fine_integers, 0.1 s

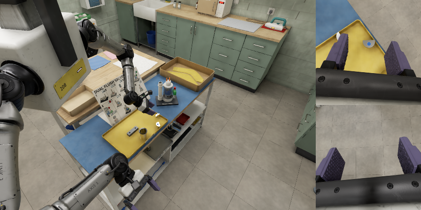R 472 -312 324, 75 -34 -57, -41 -91 0, 94. L 353 291 175, 73 21 -65, 29 -96 0, 64. Base. Camera 552 -516 1012, -14 71 -69, 98 19 0
47194,-31226,32374,25645,-5571,13367,9400,35294,29055,17476,-27230,-3989,-12527,6387,0,0,0

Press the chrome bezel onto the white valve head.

47200,-31241,32375,25623,-5550,13389,9400,34094,24233,15468,-27173,-3991,-12646,6890,3,15,-2
